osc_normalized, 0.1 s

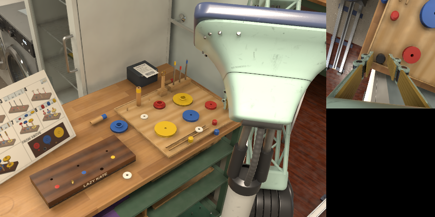R 520 -480 43, 0 0 -100, 96 27 0, 44. Base. Camera -236 603 1012, 59 -52 -62, -64 -77 4

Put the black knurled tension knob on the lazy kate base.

[0.000, 0.000, 0.000, 0.000, 0.000, 0.000, 0.94, 0.000, 0.000, 0.000]
